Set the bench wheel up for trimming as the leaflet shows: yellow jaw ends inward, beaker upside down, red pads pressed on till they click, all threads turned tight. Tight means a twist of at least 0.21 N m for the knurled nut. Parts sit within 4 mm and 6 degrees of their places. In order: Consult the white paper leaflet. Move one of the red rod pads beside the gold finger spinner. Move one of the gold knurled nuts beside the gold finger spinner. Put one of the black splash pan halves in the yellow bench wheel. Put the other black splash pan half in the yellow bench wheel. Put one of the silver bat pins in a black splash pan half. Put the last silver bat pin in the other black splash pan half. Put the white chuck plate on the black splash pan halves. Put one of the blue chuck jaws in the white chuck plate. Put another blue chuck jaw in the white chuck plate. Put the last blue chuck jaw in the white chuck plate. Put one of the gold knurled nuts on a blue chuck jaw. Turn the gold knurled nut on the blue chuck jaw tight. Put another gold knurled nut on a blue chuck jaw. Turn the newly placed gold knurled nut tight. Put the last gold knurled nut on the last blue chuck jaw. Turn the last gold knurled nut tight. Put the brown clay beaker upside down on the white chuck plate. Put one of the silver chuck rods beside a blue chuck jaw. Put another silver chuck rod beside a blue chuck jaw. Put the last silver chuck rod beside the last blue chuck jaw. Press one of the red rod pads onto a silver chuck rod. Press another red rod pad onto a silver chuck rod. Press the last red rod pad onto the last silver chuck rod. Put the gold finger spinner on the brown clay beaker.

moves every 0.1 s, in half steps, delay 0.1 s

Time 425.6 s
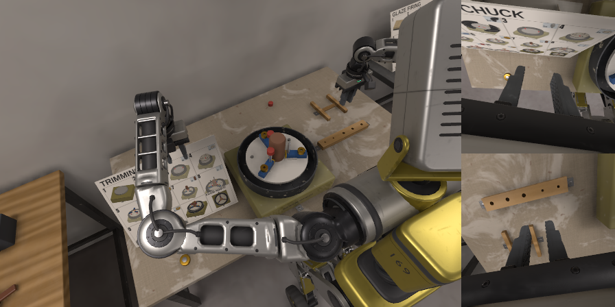C552 R588667427500600500410500457022e656614403 L439642355500600500596500527038e451613288

Re498528498 Le503526512
Re498526498 Le503524512
Re496524499 Le505516509
Re496524499 Le509508505
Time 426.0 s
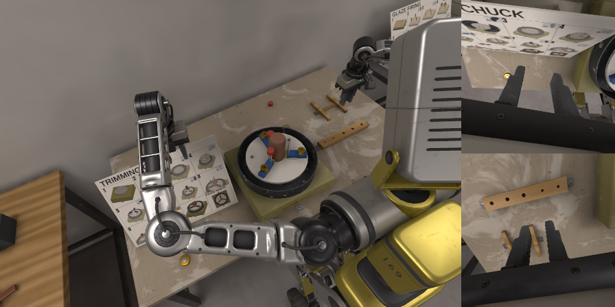C552 R588667427500600500410500457022e655620402 L440642355500600500596500527038e452617290

Re496524499 Le511506505
Re496524497 Le511506505
Re496524499 Le513506504
Re494524499 Le513506504
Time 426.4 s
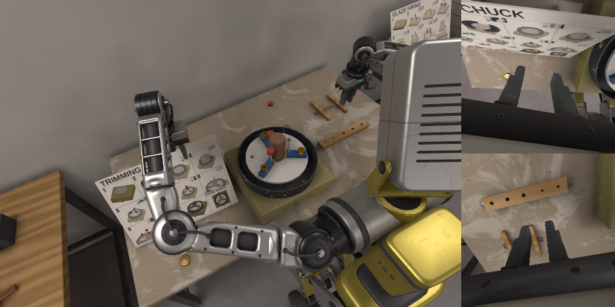C552 R588667427500600500410500457022e654625402 L440642355500600500596500527038e455619291

R500502500e496520499 L500502500e513504504
R500502500e496514499 Le510502503
Re498512498 Le508502501
hold
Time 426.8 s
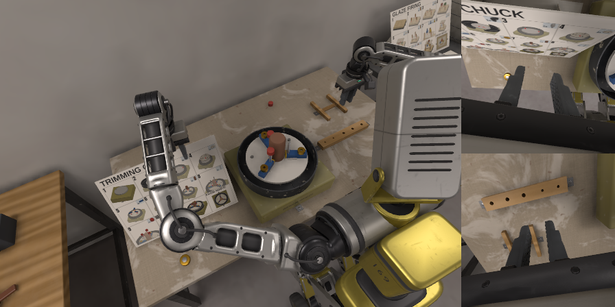C552 R588667427500600500410500457022e654628401 L440642355500600500596500527038e457619292

Re498508500 Le504502501
hold
hold
hold
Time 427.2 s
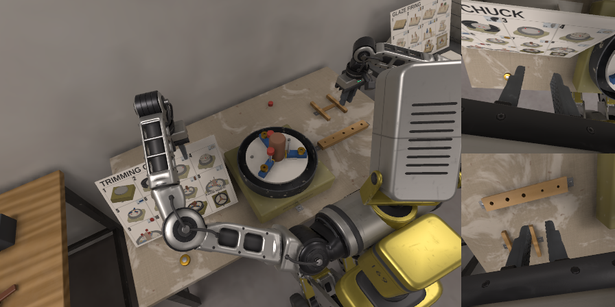C552 R588667427500600500410500457022e653629401 L439642355500600500596500527038e457619293

hold
hold
B508500500
B523500500
